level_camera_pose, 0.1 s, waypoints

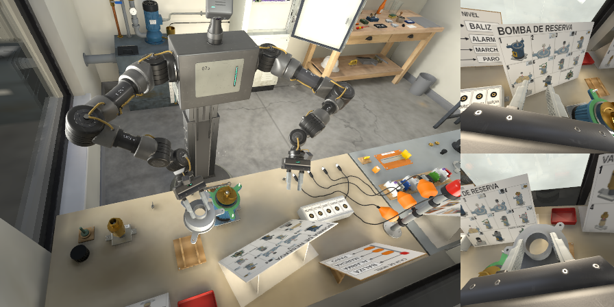R -25 823 407, 47 58 -67, -82 0 -57, 52. L 358 823 534, -2 61 -79, -100 0 3, 36. Base. Camera 1082, 8 76 64, 99 -11 0
R494706352547558433418500443052 L590706384498561421400500503036 B500500500

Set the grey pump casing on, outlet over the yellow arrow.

R503701362557557441428500431042
